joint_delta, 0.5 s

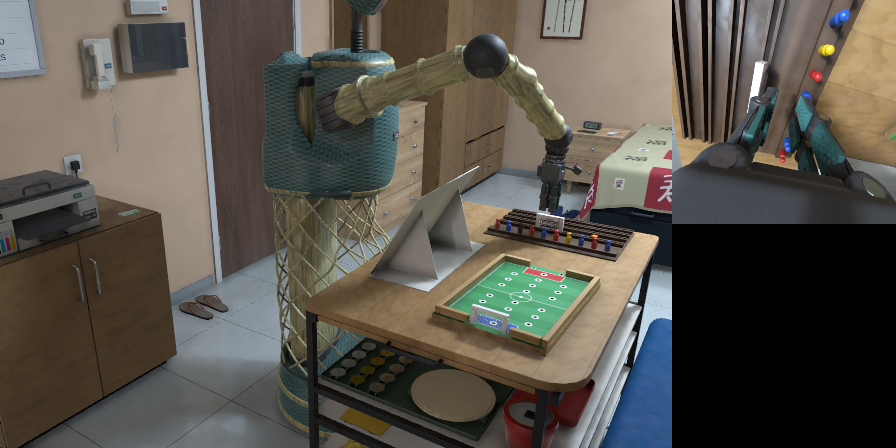R joints 114 15 48 98 114 55 79, 733 23 121, -1 -1 -100, -22 -98 1, 27. Torso joints 726. Base. Camera 827 -1996 749, -37 86 -34, 92 39 -1

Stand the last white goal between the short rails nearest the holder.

R474453510460502494517500 B500500500
